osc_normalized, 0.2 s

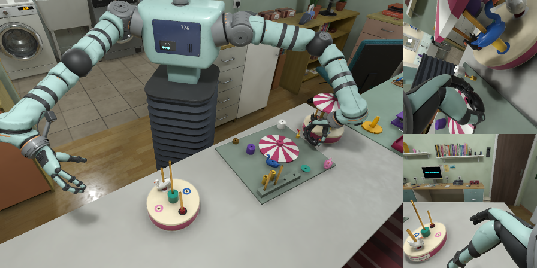R 644 -119 201, -35 62 -70, 88 47 -2, 81, tips 13 -10 103, 18 89 104, 3 90 105. L 197 597 64, 25 -13 -96, 78 62 12, 44, tips 13 -11 105, 20 -68 105, 5 -67 105. Base. Camera 1002 263 711, -75 -12 -65, -18 98 2

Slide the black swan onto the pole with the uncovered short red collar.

[0.000, 0.000, 0.000, 0.000, 0.000, 0.000, -1.00, 0.000, 0.000, 0.000, 0.000, 0.000, 0.000, 0.000, 0.000, 0.000, 0.127, -0.141, 0.229, 0.005, 0.000, 0.127, 0.28, 0.000, 0.000, 0.000, 0.000, 0.000, 0.000, 0.000, 0.000, 0.000, 0.000, 0.000, 0.000]
